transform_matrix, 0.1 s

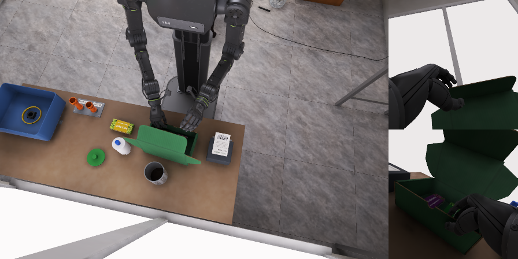R 443 -33 832, 21 39 -90, 97 3 24, 8, tips 14 27 104, 21 49 105, 3 47 105, -10 44 102, -23 44 91. L 498 84 1034, 78 -50 -39, -54 -21 -81, 36, tips 13 -15 104, 18 -63 105, 3 -64 105, -10 -64 102, -23 -65 92. Base. Camera 815 193 1935, -32 -6 -94, -20 98 1
right matrix: -0.123 0.969 0.213 0.443 0.922 0.032 0.386 -0.033 0.368 0.243 -0.898 0.832; gripper: 0.008; thumb: 0.014 0.027 0.104; index: 0.021 0.049 0.105; middle: 0.003 0.047 0.105; ring: -0.010 0.044 0.102; little: -0.023 0.044 0.091
left matrix: -0.321 -0.544 0.776 0.498 -0.841 -0.212 -0.497 0.084 0.435 -0.812 -0.389 1.034; gripper: 0.036; thumb: 0.013 -0.015 0.104; index: 0.018 -0.063 0.105; middle: 0.003 -0.064 0.105; ring: -0.010 -0.064 0.102; little: -0.023 -0.065 0.092
base: 0.000 0.000 0.000

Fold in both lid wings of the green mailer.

right matrix: -0.067 0.971 0.230 0.447 0.892 -0.045 0.450 -0.041 0.447 0.236 -0.863 0.866; gripper: 0.027; thumb: 0.014 0.019 0.104; index: 0.020 0.058 0.105; middle: 0.003 0.058 0.105; ring: -0.010 0.059 0.102; little: -0.023 0.058 0.092
left matrix: -0.223 -0.672 0.706 0.497 -0.771 -0.322 -0.550 0.137 0.597 -0.667 -0.446 1.020; index: 0.018 -0.064 0.105; little: -0.023 -0.065 0.091
